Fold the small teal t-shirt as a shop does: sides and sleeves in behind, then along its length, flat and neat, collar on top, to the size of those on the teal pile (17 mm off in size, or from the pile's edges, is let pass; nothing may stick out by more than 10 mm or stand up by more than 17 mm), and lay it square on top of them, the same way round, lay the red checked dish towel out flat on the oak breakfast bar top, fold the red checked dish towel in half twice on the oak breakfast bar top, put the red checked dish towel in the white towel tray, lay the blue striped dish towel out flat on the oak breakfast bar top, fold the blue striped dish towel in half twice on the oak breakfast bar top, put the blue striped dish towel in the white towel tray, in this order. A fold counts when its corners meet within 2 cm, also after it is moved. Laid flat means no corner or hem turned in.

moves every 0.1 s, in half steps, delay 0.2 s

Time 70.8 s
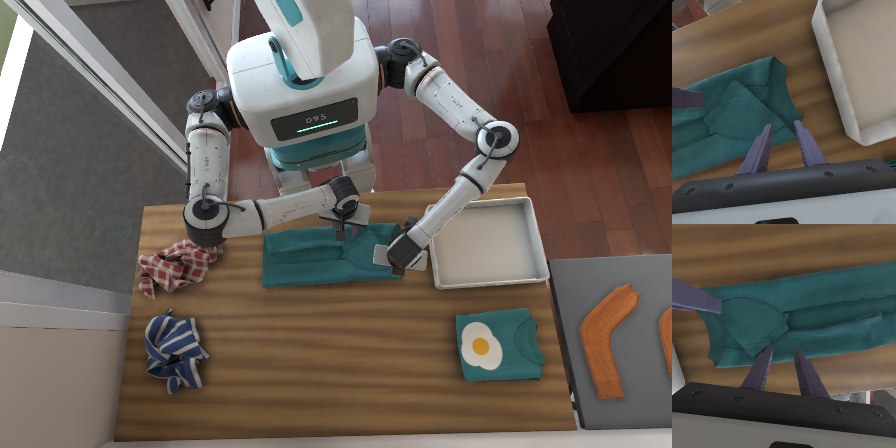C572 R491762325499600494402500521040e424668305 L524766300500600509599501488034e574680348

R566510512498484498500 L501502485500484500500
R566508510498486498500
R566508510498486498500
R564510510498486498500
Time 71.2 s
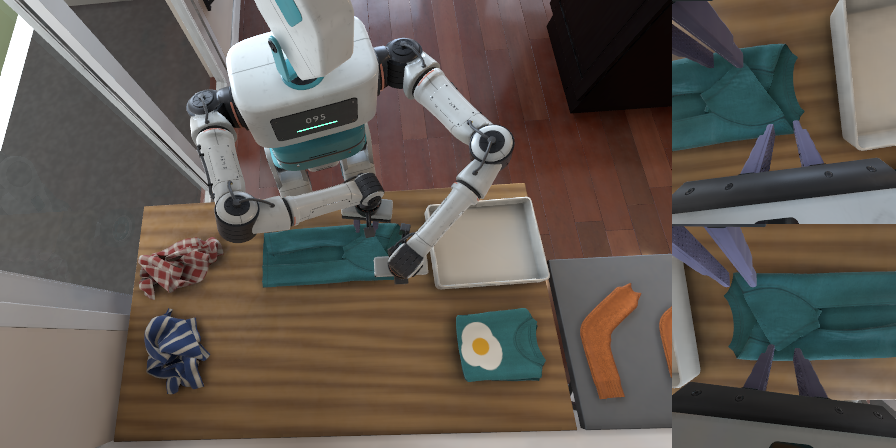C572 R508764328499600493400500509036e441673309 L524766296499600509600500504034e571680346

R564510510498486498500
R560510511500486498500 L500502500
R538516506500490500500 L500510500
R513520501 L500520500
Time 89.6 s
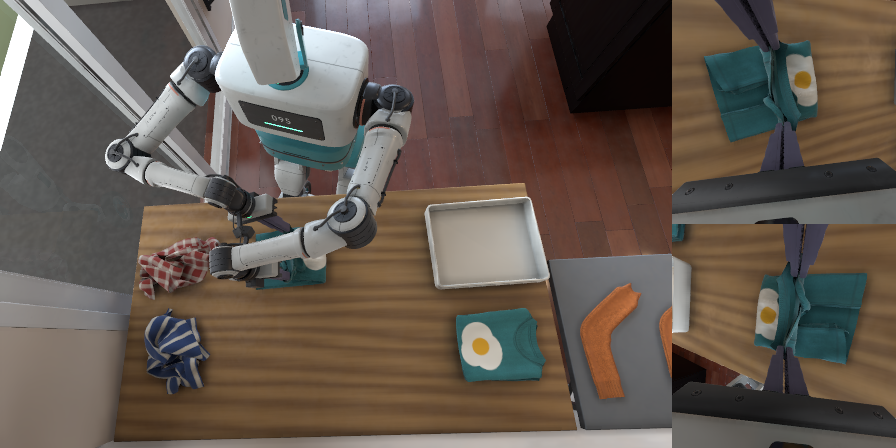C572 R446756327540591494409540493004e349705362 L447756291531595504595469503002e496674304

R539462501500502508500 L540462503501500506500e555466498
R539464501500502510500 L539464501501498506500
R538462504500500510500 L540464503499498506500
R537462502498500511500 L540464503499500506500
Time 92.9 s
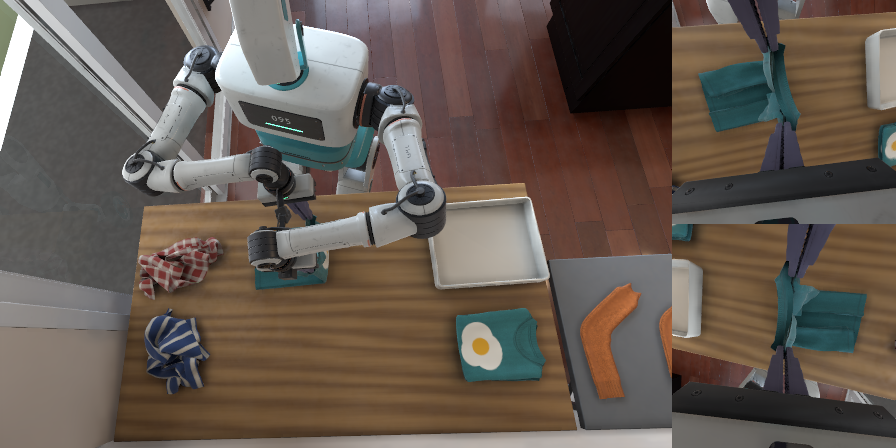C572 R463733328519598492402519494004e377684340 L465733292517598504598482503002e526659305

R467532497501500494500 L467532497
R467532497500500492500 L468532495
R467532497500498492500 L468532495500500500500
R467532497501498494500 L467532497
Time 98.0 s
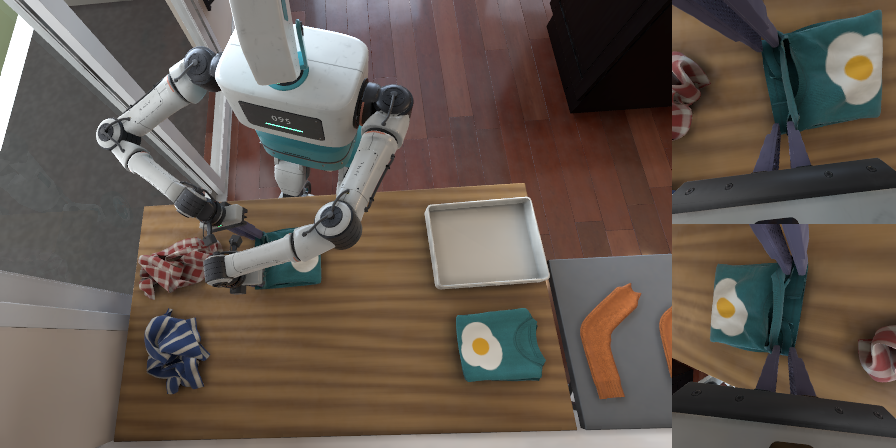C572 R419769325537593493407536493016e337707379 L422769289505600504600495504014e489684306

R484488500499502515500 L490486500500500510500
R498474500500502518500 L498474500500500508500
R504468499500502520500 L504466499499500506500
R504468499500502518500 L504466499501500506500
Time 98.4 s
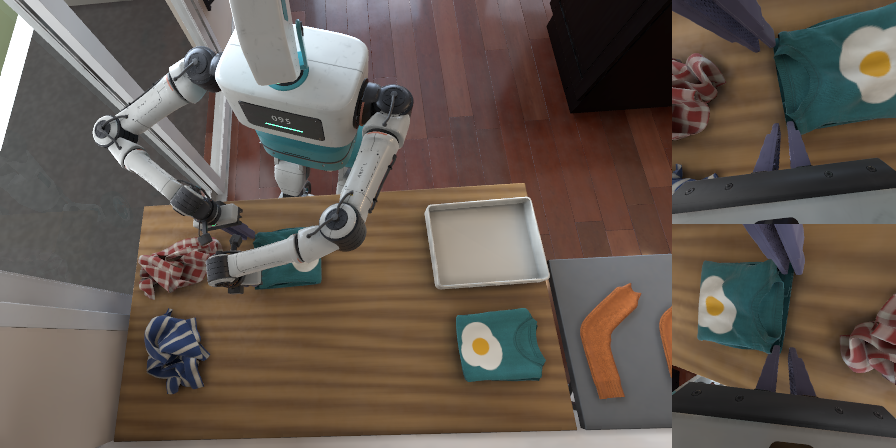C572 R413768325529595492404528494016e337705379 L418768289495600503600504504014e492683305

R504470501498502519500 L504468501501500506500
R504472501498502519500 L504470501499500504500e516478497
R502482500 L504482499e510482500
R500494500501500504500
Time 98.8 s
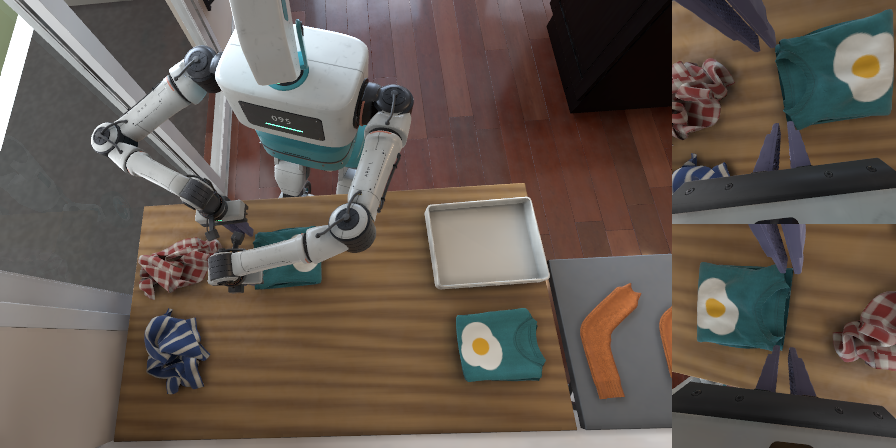C572 R414761325514599491401514495016e341701370 L418761289490599504599509504014e497679303

hold
hold
R503500495504512499497e505492493 L518498506504486501510
R505498493508524498495 L535498511506472499519
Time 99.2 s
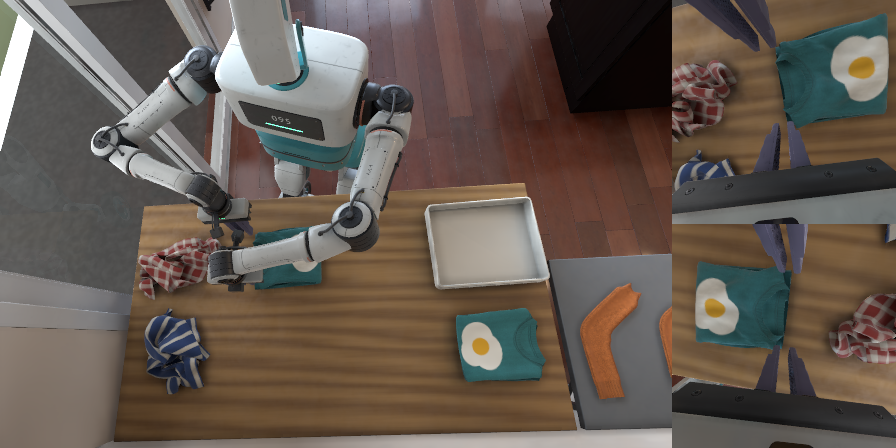C572 R414758325509599491400508496016e343699367 L419758288490599503599510504014e498677303

R504496491510528500500 L543498509506468499500
R502496491510528500500 L541498511506468499528
R504498491508528500500 L541496511505468497500
R504498491508528500500 L541496511505468497521
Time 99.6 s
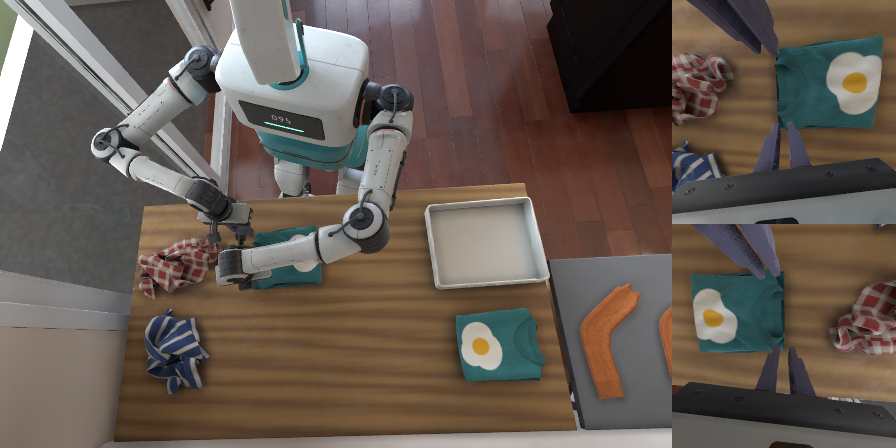C572 R415758324508600496401508514016e345698363 L426758290489599505596509524020e507675301

R504496491508530500500 L539498512506470499500
R504496491508530500496 L541498511506470499509
R504498491510528500500 L541498511505468497500
R504498491510528500495 L541496511505468497510
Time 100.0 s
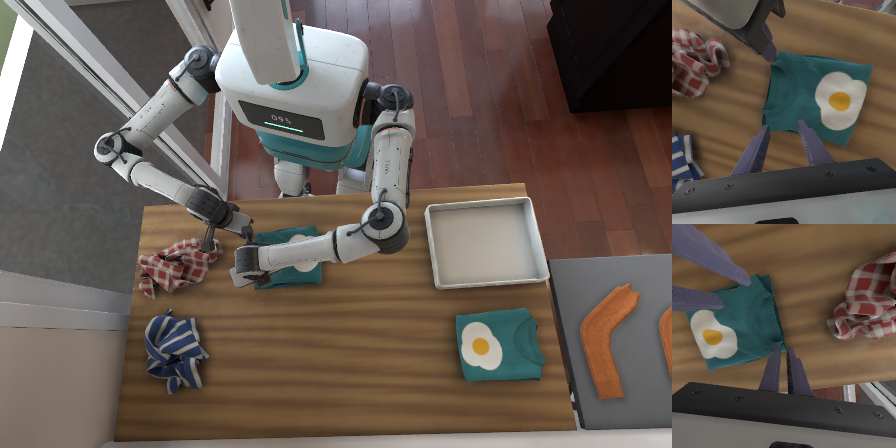C572 R416757322508600501407507536004e348698360 L435757293489599506588507547060e516672301

R502498491508528500500 L539496512508468498500
R504496491508528500500 L540498514508470498509
R504496491508528500500 L542498513505470497500
R507498492508528500500 L541498511505468497504
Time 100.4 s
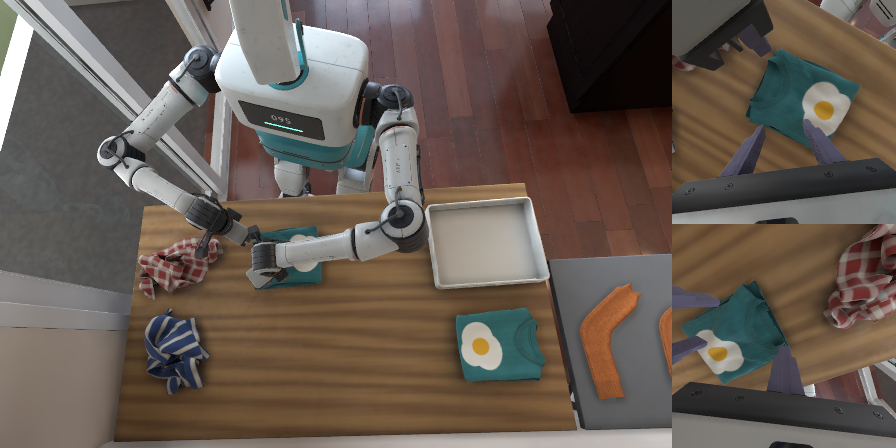C572 R417757320509599507417503556000e350698358 L444756295489599508573503568079e525670301

R519500492507530496500 L532502515504470501500
R530504489506532490500 L525508519503470503503
R536504488506534488500 L523510520503470505500
R538504485505534487500 L523508520503472505503
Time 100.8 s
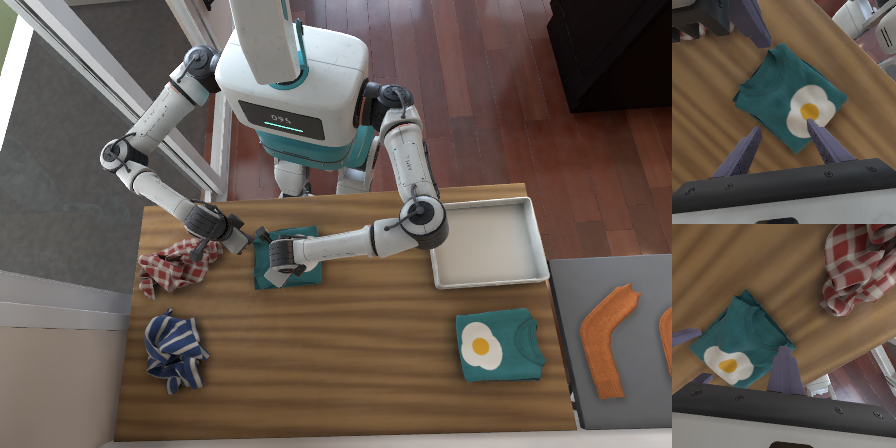C572 R419756318511599510430501571000e352698356 L452756298487599508558501582084e532669302

R540504487505532487500 L523508521501472504500
R538504487506532488500 L523510521501470504504
R538504487506534488500 L523510520503470505500e534494513
R537504490506532488500 L519510522503472505503e523484513
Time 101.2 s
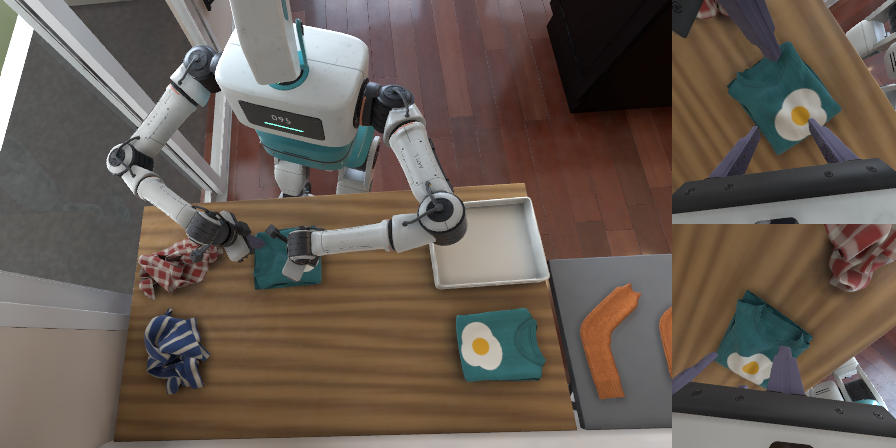C572 R428757315525596510453503588000e355702355 L457759303481598505535501594094e542669305

R531502491504528489500 L512508526503478503500e487430517
R525502490502522491500 L513508520502482502500e449376530
R521502493503520493500 L517504511500482502503e428366543
R527502492504524491500 L516502500500484502500e447412536
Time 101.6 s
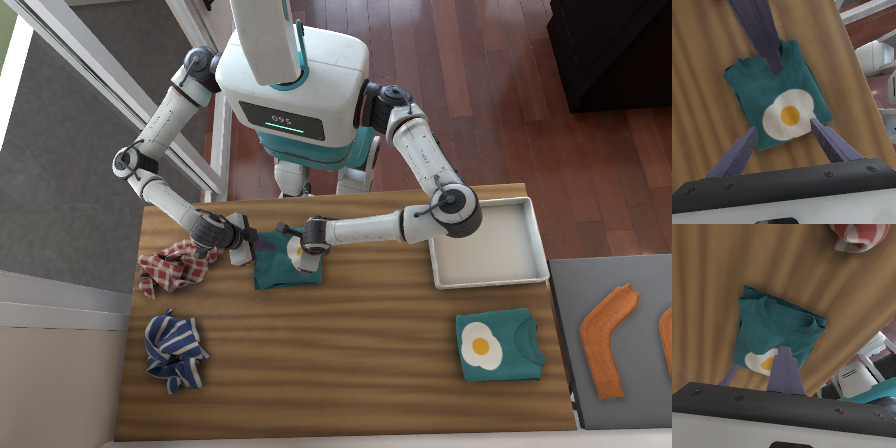C572 R436758312534594507475502597000e356705355 L461761308477597504516500599097e540654309

R532502489504528489500 L512500497500490502500e481468517
R526504490502522491500 Le498496502
R513502495501510496500
R502500500
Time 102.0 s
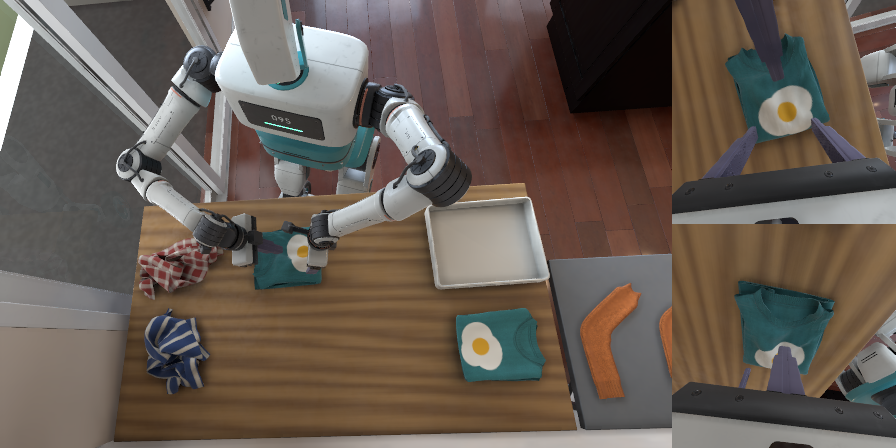C572 R441758310541591503492500600000e356708355 L464761309475597501506500600100e533643314

hold
hold
R490500500500500502500
R473500500499500504500
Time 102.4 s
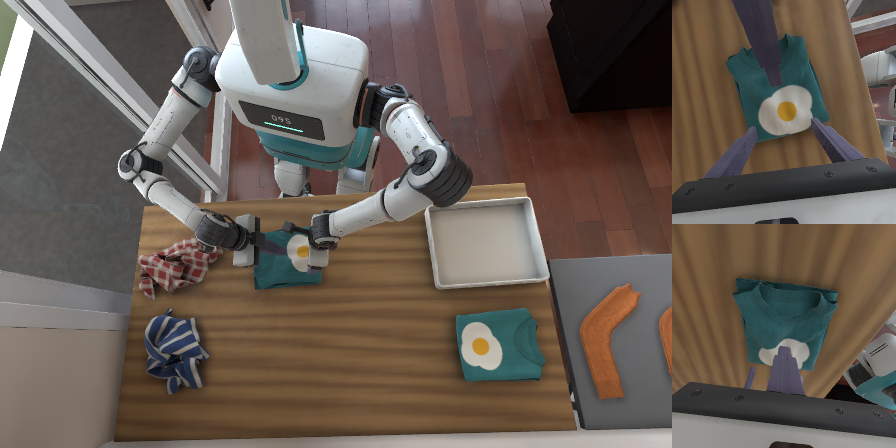C572 R443759310543590502496500600000e356708356 L464761309475597501506500600100e533643314

R463500498499500506500
R460500497499500506500
R460502497499500506500
R461502499500500508500
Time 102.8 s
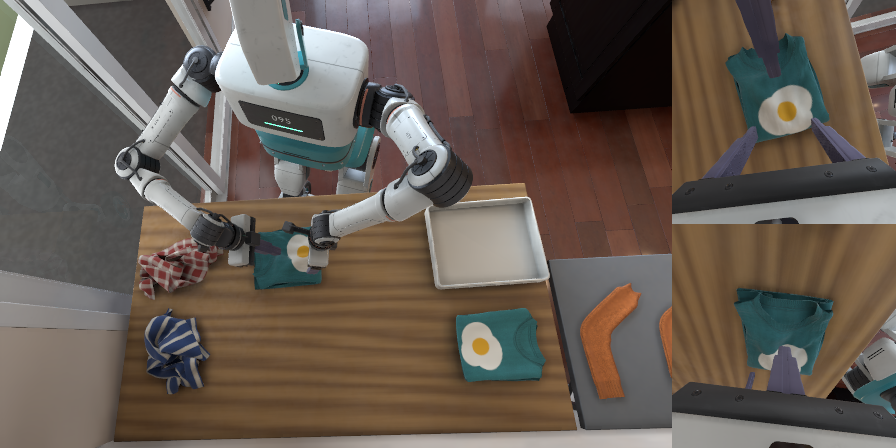C572 R438759310540592501496500600000e354707357 L464761309475597501506500600100e534643314

R461500499500500508500
R461500499499500506500
R461502499501500506500
R461502499499500506500
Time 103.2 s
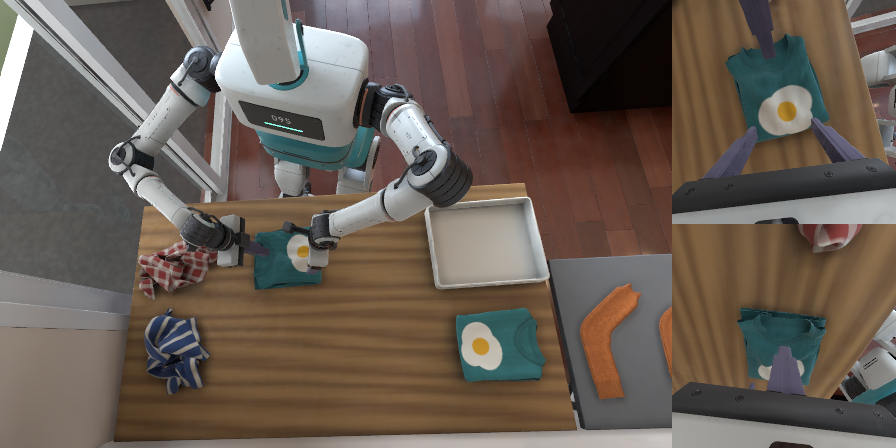C572 R429759309535594501496500600000e351705359 L464761309475597501506500600100e534643314

R463502498499500506500
R461500499500500508500
R461500499500500508500
R463502498499500506500
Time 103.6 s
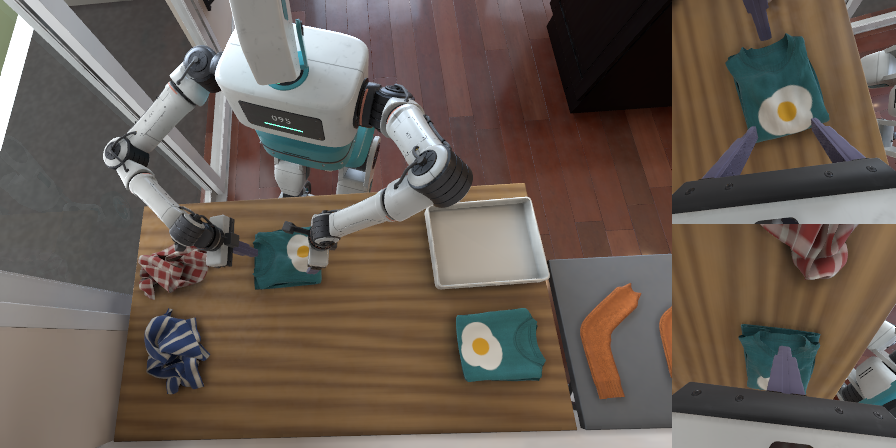C572 R420759309531595501496500600000e348704362 L464761309475597501506500600100e534643314

R471502498501500504500
hold
R498500500
hold
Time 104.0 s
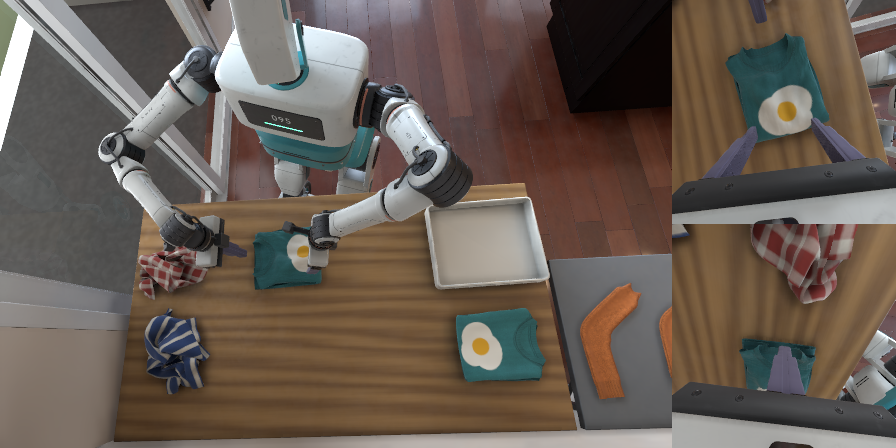C572 R412759309526596501496500600000e346703364 L464761309475597501506500600100e534643314

R500500500500500500528
R502492500
R506480501499500496540
R508470500500500492540
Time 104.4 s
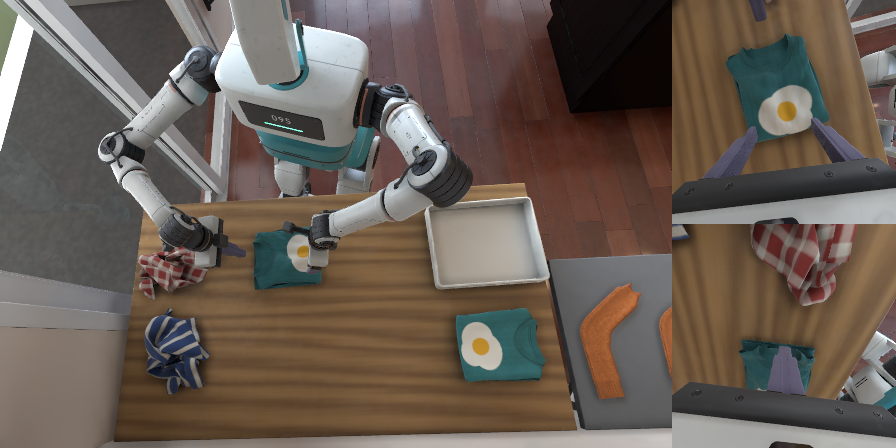C572 R412759309526596501496500600000e346702364 L464761309475597501506500600100e534643314

R508468500500500492540
R506470501500500492540
R506470501500500492540
R506478501501500496523
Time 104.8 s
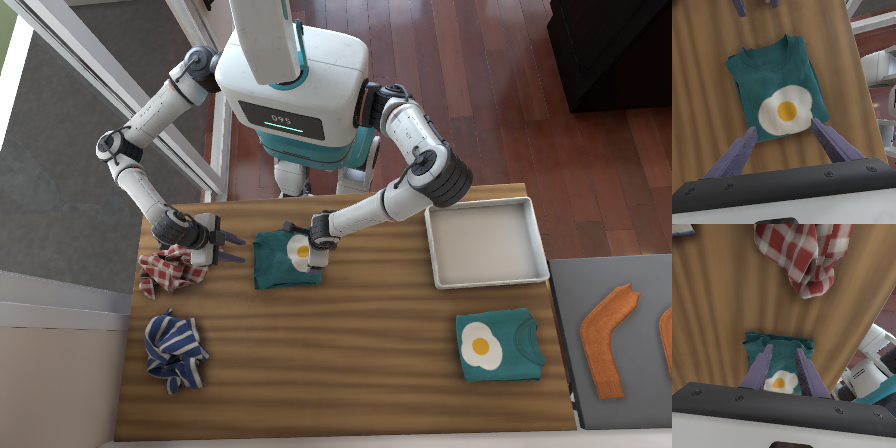C572 R414752309532595501496500600062e345701365 L464761309475597501506500600100e534643314

hold
hold
hold
R527508500501500496478 L498502500499510496492
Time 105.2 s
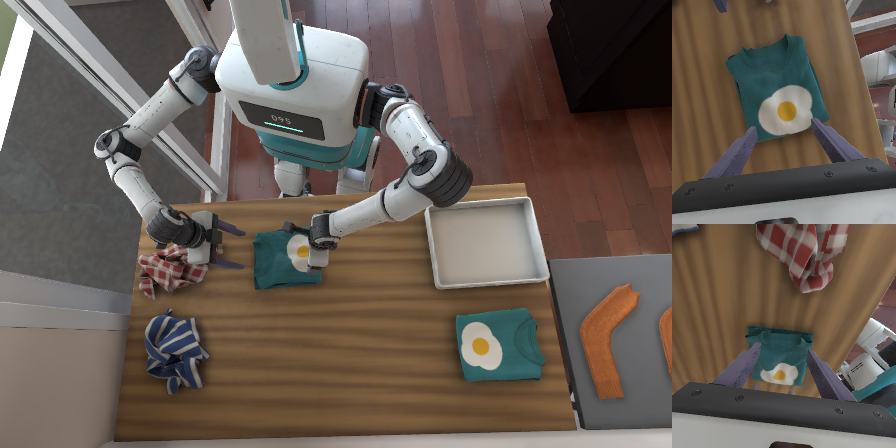C572 R415749309534594501496500600085e345700365 L464761309475597501506500600100e534643314

R554516502501500494460 L498504502499520494483
R562518503501500494460 L499504504498522492500
R562516503499500494460 L499504504498522492484
R562518503499500494460 L497504505498524492500
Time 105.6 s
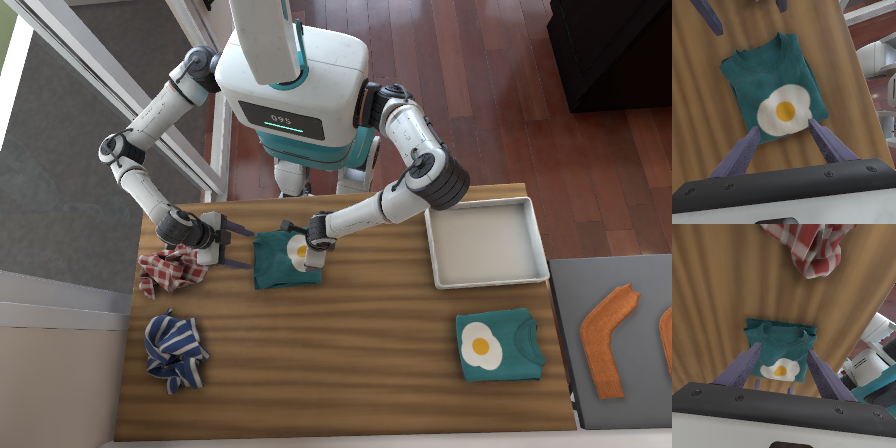C572 R422752309537593502496500600079e347702363 L464762309478598503516500599083e533644313

R562518505501500494460 L497504505499524494492
R562518503501500494460 L499504504499522494500
R558518503501500494460 L499506504499520494500
R544518503499500496480 L498516502499514496500
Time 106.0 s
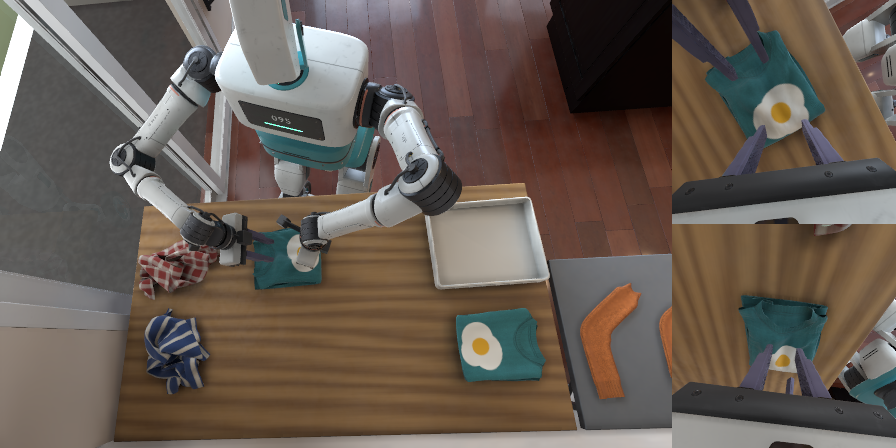C572 R438756310541591502496500600020e354706357 L463763310485599505535500594065e529646311

R529518500 L500526500
R522518499 L502530500
R521518502 L500530500
R519518502 L500528500
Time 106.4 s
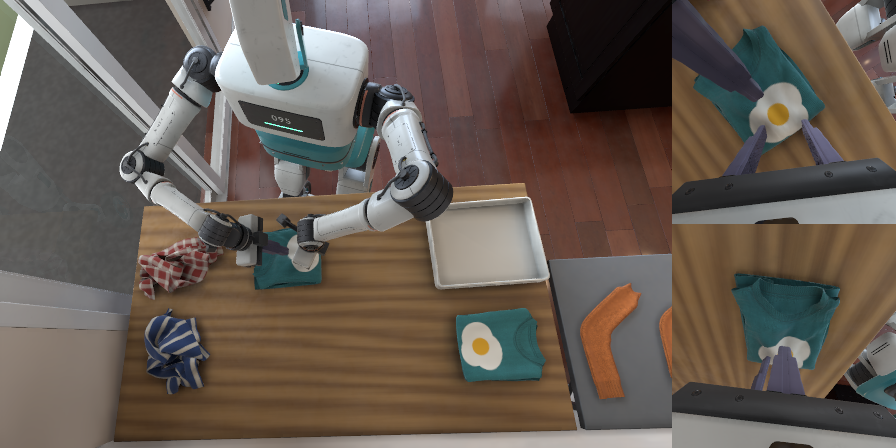C572 R446760310543590502496500600000e358709354 L463768311487599506541500591065e526649309

R518518500 L500528500e493522489
R512520499 L500518500e500518492
R506522501
R504522501
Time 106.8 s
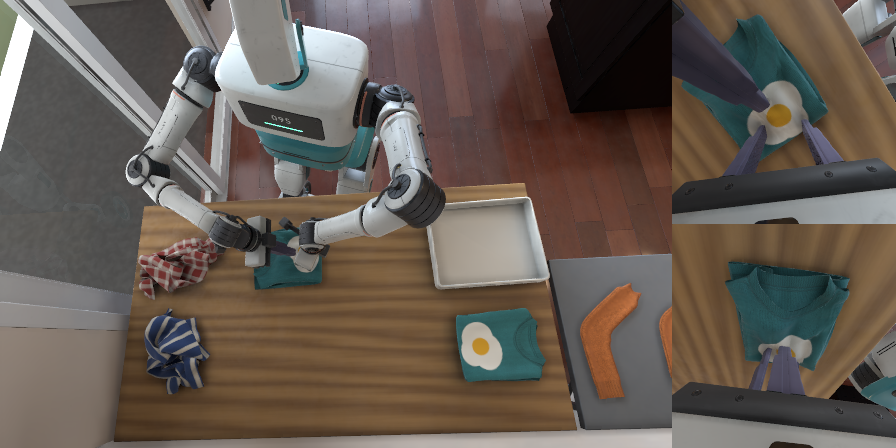C572 R449764310543590502496500600000e360711353 L463773311487599505541500591065e524652308

R502522500
R502520500
R502518500
R502512500
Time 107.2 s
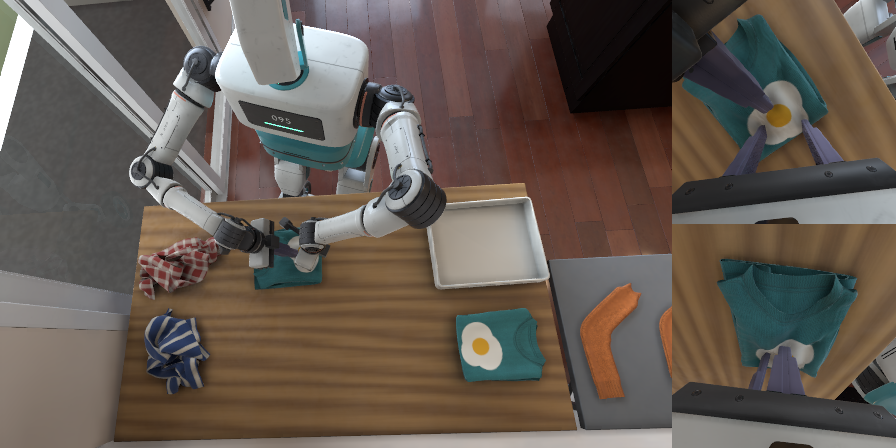C572 R450769310543590502496500600000e361713354 L463773311487599505541501591065e524652308

hold
hold
hold
R483500498501500504500
R467502497499500506500e486484503
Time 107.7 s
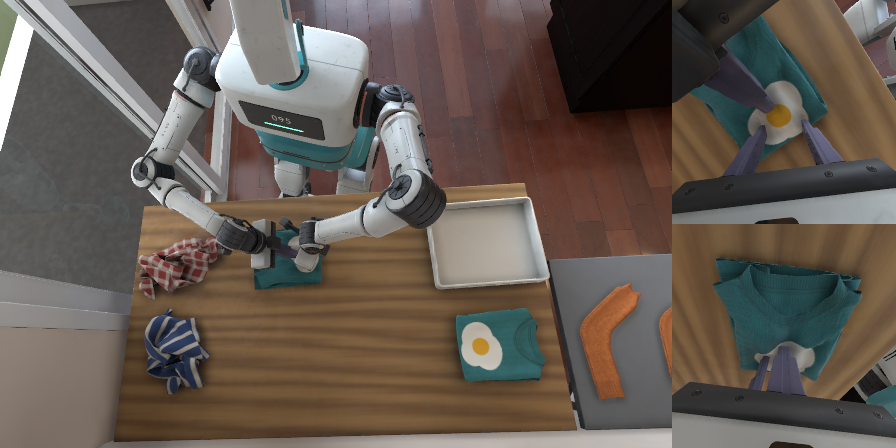C572 R450771310543590501496500600000e362714354 L463773311487599505541501591065e524652308

R458502497499500506500
R459502499500500508500
R459502499500500508500
R459502499500500508500
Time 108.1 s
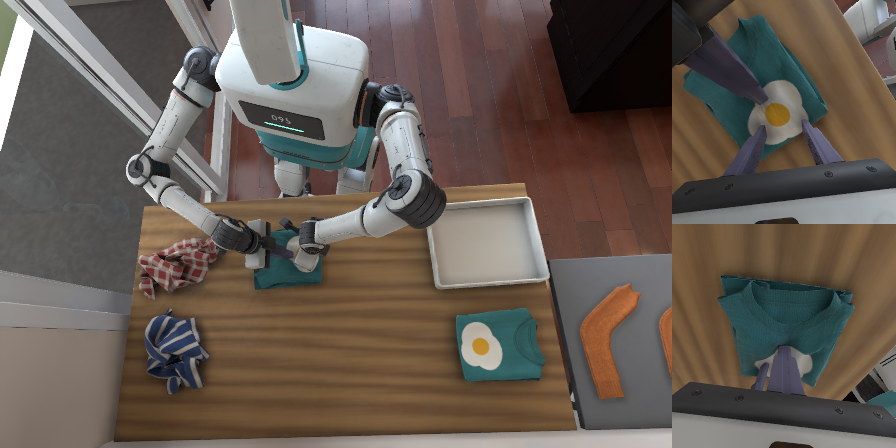C572 R445771310539592501496500600000e359712355 L463773311487599505541501591065e524652307

R460502497502500508500
R460502497502500508500
R460502497500500508500
R461502499500500508500
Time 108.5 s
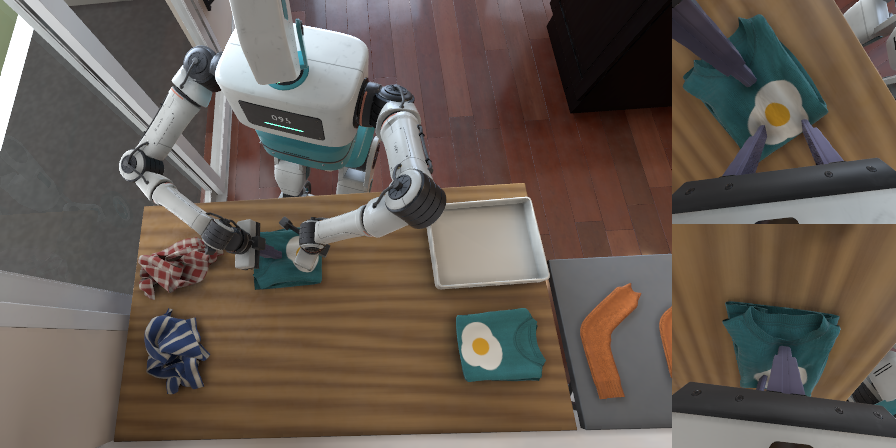C572 R436771310534594501496500600000e355710357 L463773311487599505541501591065e524652307

R459504499500500508500
R461504499500500508500
R460502497499500506500
R460502497499500506500
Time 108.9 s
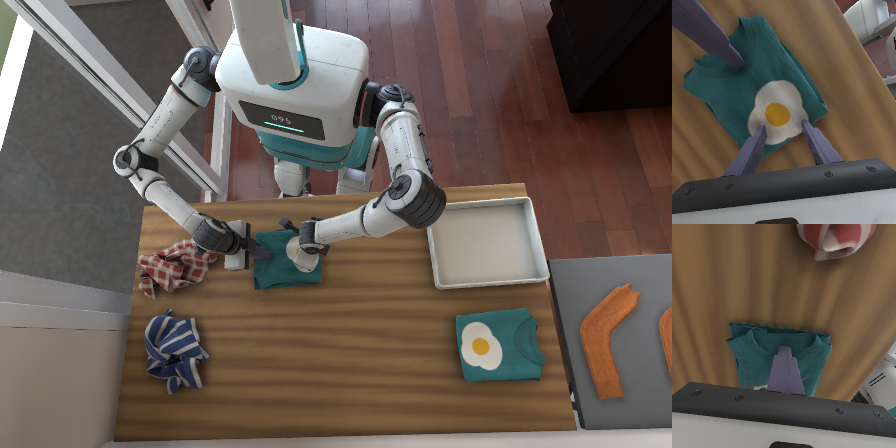C572 R427772309528596501496500600000e352708359 L463773311487599505541501591065e524652307

R461504499500500508500
R465502498499500506528
R481488498
R498474500502500498540
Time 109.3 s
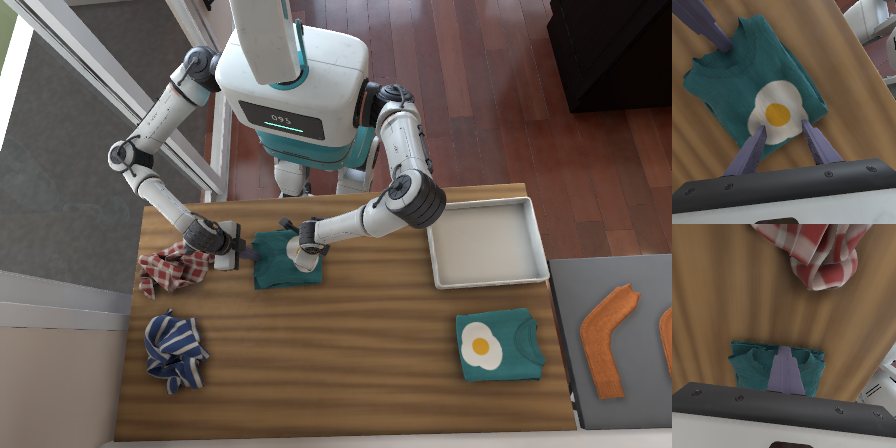C572 R418772309523597501496500600000e349707362 L463773311487599505541501591065e524652307

R508468500501500496540
R508468498501500496540
R508468498501500496540
R508470500501500496540
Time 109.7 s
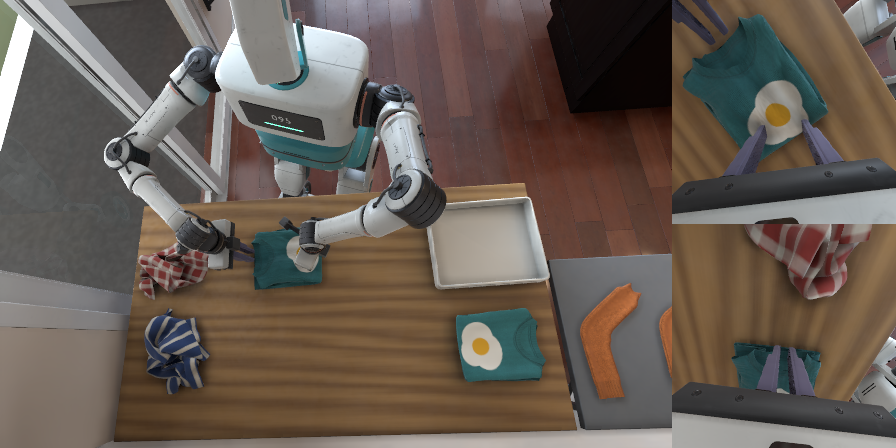C572 R416767309524597501496500600036e348704362 L463773311487599505541501591065e524652307

R504482501500500498520
hold
hold
hold
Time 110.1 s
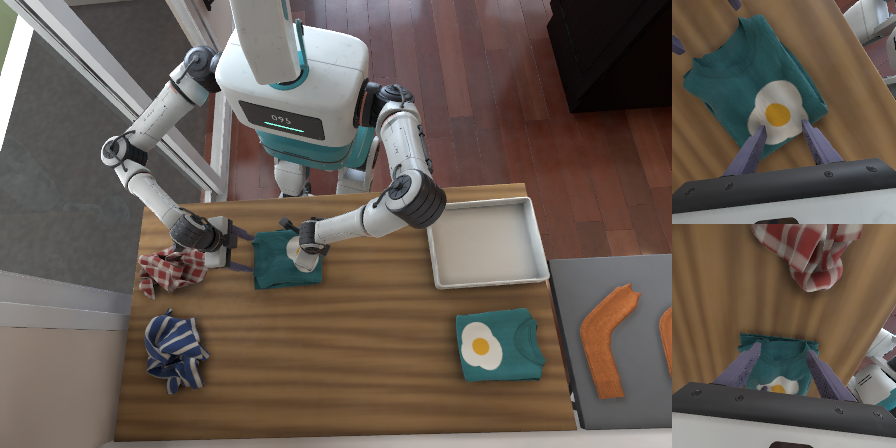C572 R417761309526597501496500600085e348703362 L463773311487599505541501591065e524652307

hold
R533498499501500494509
R566496500501500485518
R576496501501500485500
R576496500501500485509
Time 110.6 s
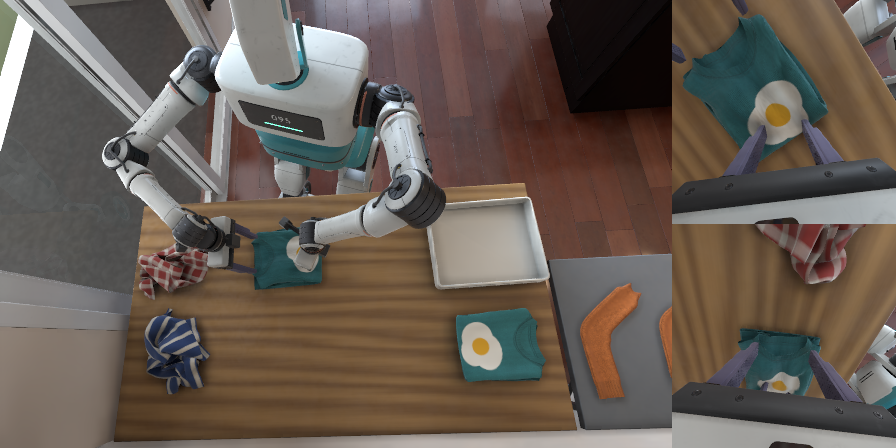C572 R422761309529596501496500600102e349703361 L463773311487599505541501591065e524652307

R576494500500500484500
R572496500501500485500
R555506500500500492500
R537518500499500496500
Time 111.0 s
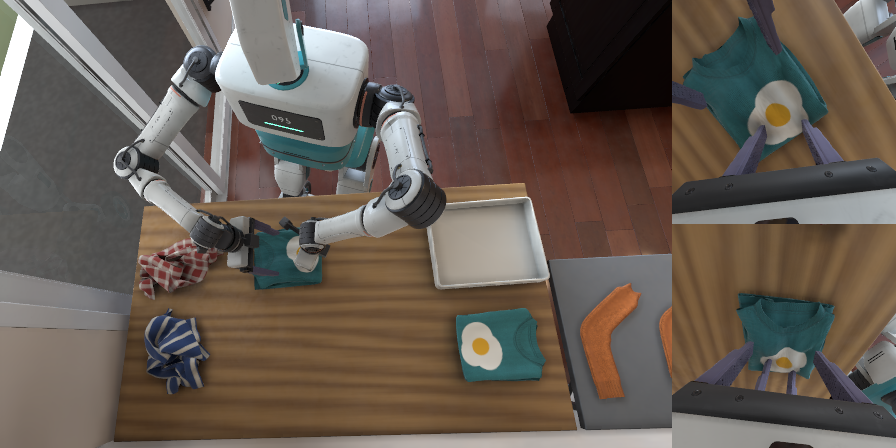C572 R441760309541591502496500600112e356707355 L463773311487599505541501591065e524652307

R531522501
R527522502
R518526500
R508528498
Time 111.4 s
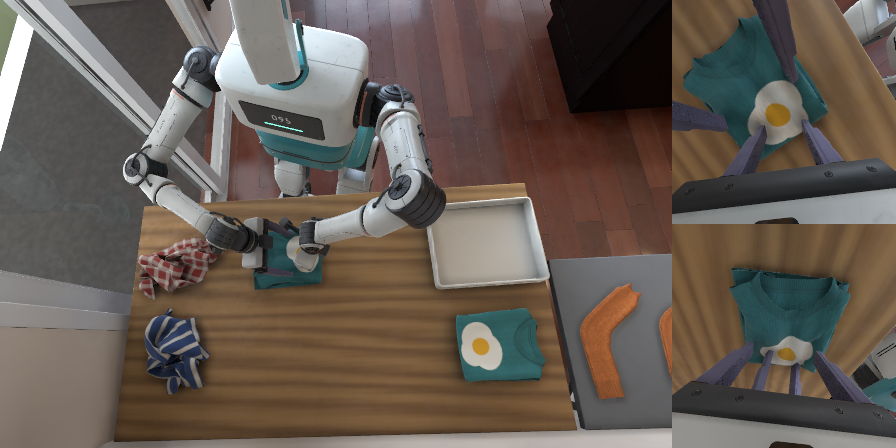C572 R449764309543590502496500600112e360710353 L463773311487599505541501591065e524652307

R502528500
R500528500
R485518499501500504500
R469506499499500506500
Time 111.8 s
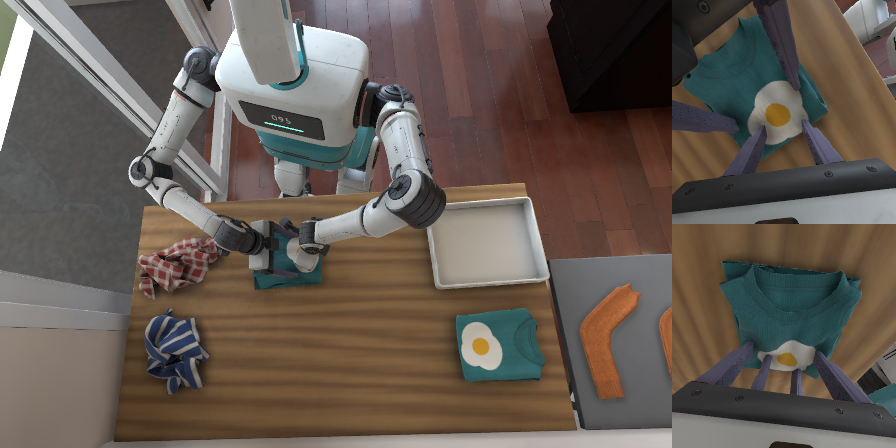C572 R450770309543590501496500600112e361713354 L463773311487599505541501591065e524652307

R458504497500500508500
R456504497502500508500
R458504497502500508500
R458504497500500508500
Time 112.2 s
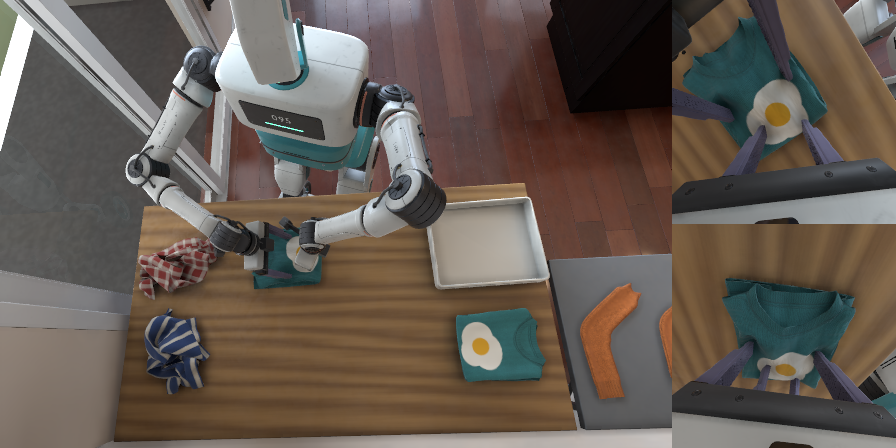C572 R442771309538592501496500600112e358712355 L463773311487599505541501591065e524652307

R458504497500500508500
R460504497500500508500
R458504497500502510500
R458504497500502510500
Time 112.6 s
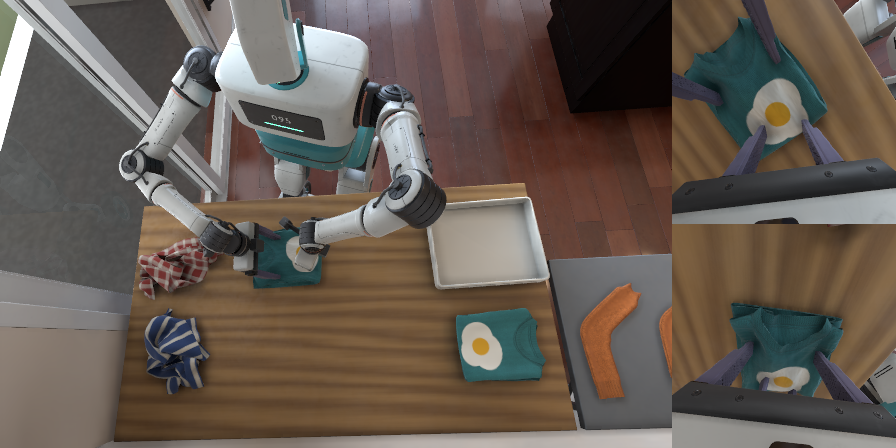C572 R435771308534594501496500600112e356710357 L463773311487599505541501591065e524652307

R458504497500500508500
R460504497500500508500
R462504496500500508500
R467504497
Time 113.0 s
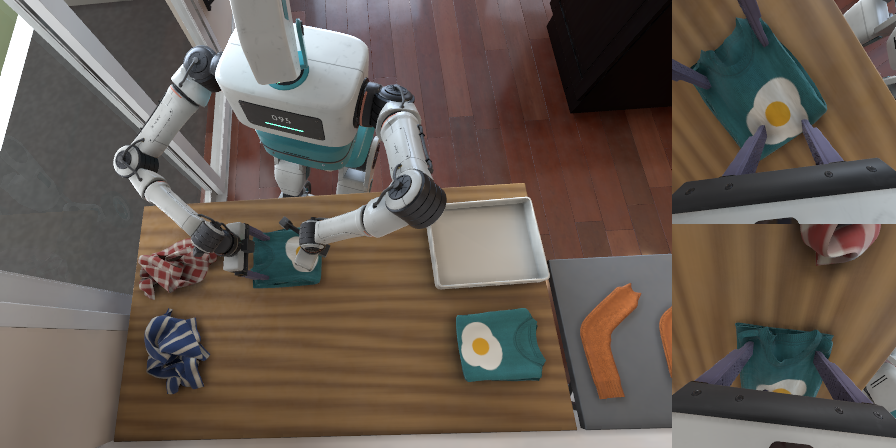C572 R425772308527596501496500600112e352708359 L463773311487599505541501591065e524652307

R467504497501500506500
R467504497
R464504496499502506500
R473500498
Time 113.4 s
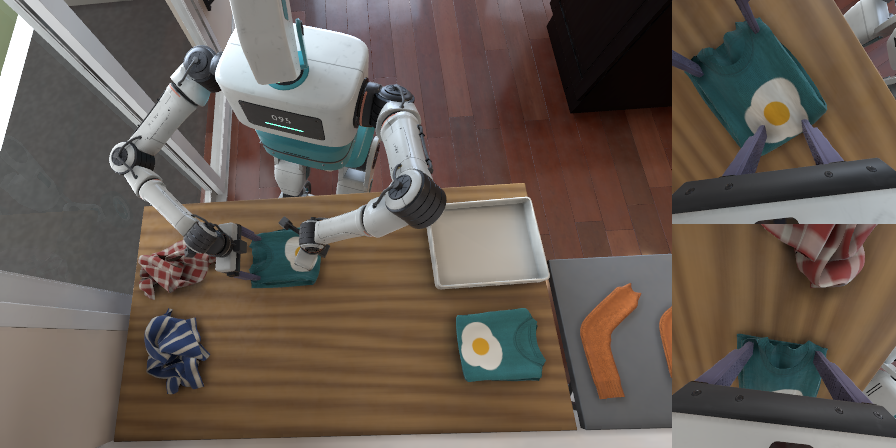C572 R418772308524597501496500600112e350707361 L463773310487599505541501591065e524652307

R490482500
R504466501500500498500
R511460502501500496500
R513460501501500496500
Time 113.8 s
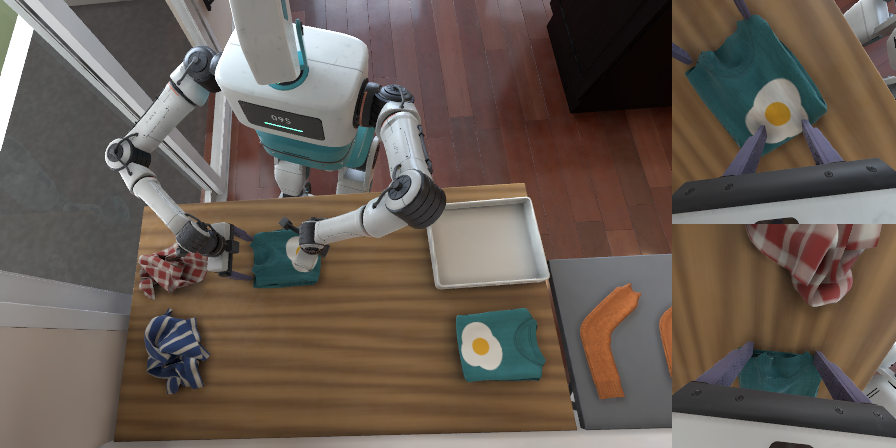C572 R415769308523597501496500600112e348705362 L463773310487599505541501591065e524652307

R513460501501500496500
R511464502
R506478501500500498500
hold
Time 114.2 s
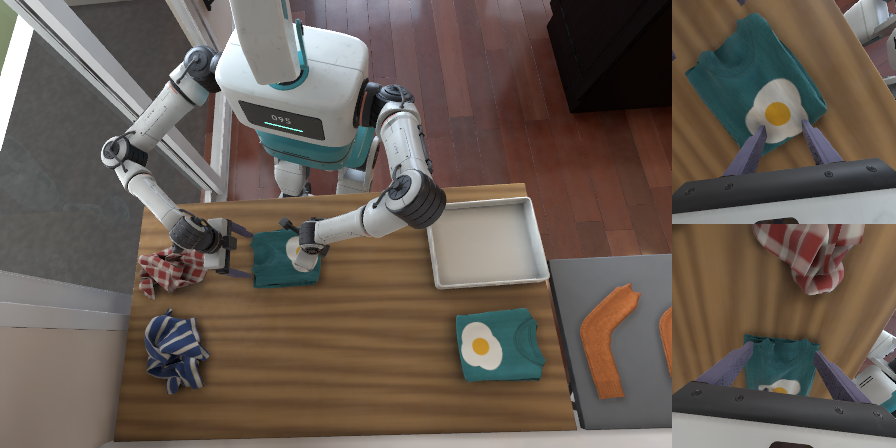C572 R417760308526597501496500600112e348702361 L463773310487599505541501591065e524652307

R500500500
hold
R502502500500498500471
R507510505498496509500
R512520510494492518460
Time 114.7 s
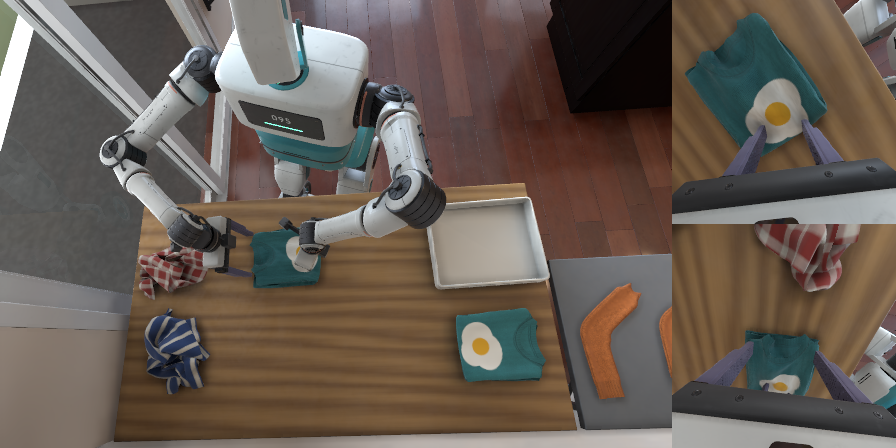C572 R418759308526597501496500600112e348701361 L463773310487599505541501591065e524652307

R515524513493490522460
R513524513493492522460
R513522511493492522462
R513524511492490520500
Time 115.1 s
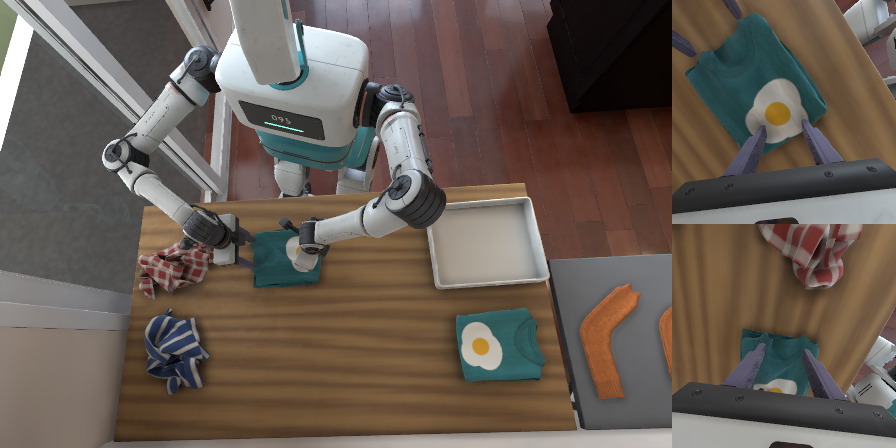C572 R420763310515599499491503600061e351701358 L463773310487599505541501591065e524652307

R510526508497494513500
R503528503
R500528500500500500500
R500526500500500500514
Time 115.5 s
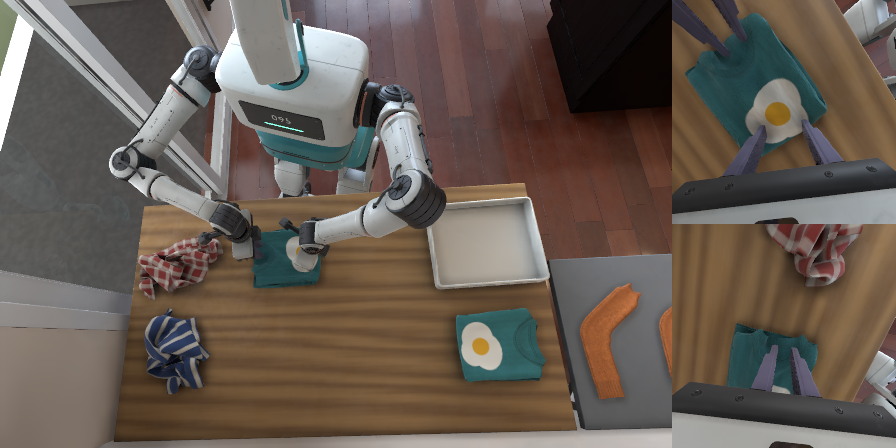C572 R423768312501600494485506599023e356702353 L463773310487599505541501591065e524652307

R500516492502502500500
R501506487502504500528
R502504483502506500500
R500504484502504500536
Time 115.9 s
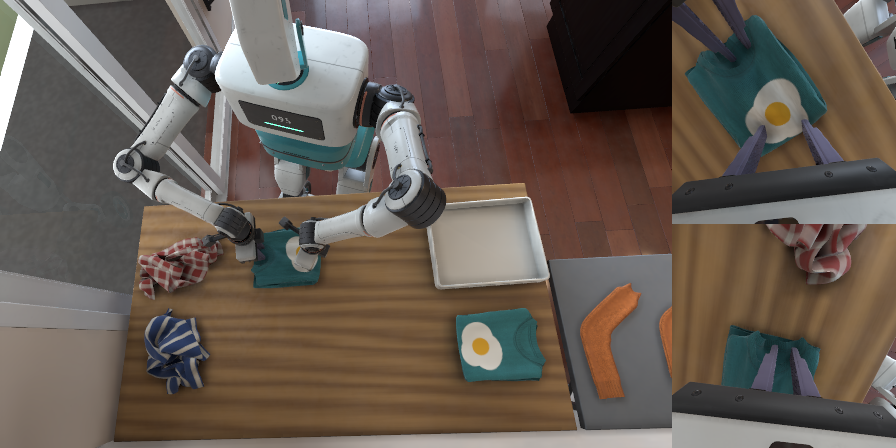C572 R422773312501600495485505599023e357704353 L463772311487599505541501591065e524652307

R501504485502502502500
R501504485502502502514
R500504482500502500500
R500504484500502500514
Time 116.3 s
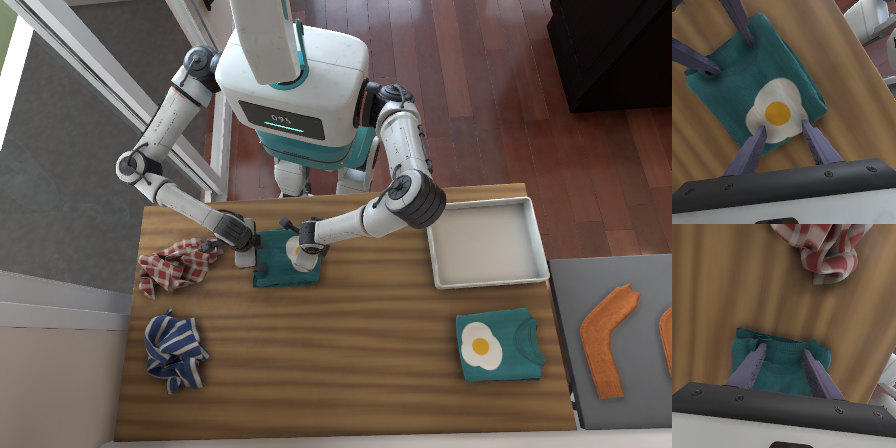C572 R423773308501600497488503599075e360703351 L463773311487599505541501591065e524652307

R500504482
R500504484500502500515
R500502482
R500504482
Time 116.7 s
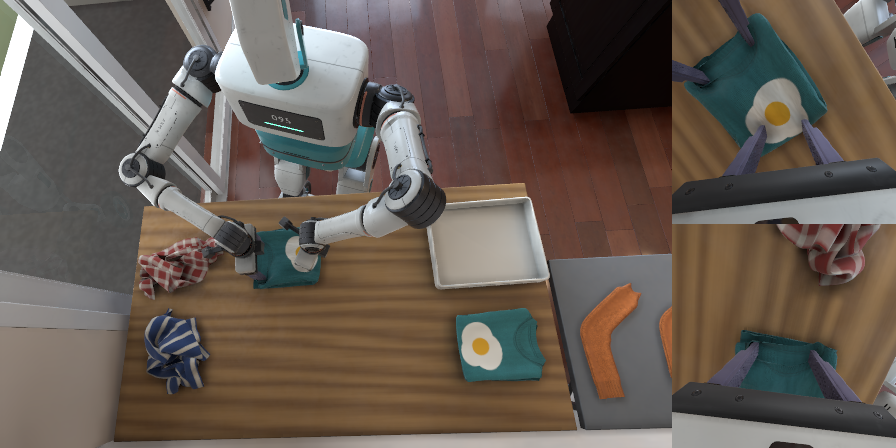C572 R423773305501600498490502599102e362703350 L463773311487599505541501591065e524652307

hold
hold
hold
R499488496 L504490501
